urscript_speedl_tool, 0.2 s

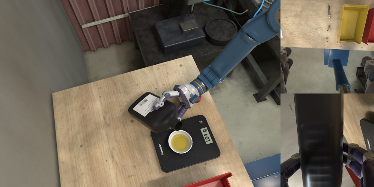R 14 723 284, -81 7 -58, 35 85 -38, 49, tips 0 -40 145, 12 26 146, -12 26 146. L 264 380 -333, 0 100 0, -26 0 97, 126, tips 0 75 145, 12 -74 147, -12 -74 147. Camera 838, -7 89 45, 100 8 0

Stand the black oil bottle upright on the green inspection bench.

speedl(in_tool([-0.002, -0.049, -0.014, 0.23, 0.19, 0.60]), a=5) # right
rq_move(185) # right
set_thumb([0.000, 0.000, 0.000]) # right
set_index([0.000, 0.000, 0.000]) # right
set_middle([0.000, 0.000, 0.000]) # right
speedl(in_tool([0.000, 0.000, 0.000, 0.00, 0.00, 0.00]), a=5) # left
rq_move(0) # left
set_thumb([0.000, 0.000, 0.000]) # left
set_index([0.000, 0.000, 0.000]) # left
set_middle([0.000, 0.000, 0.000]) # left
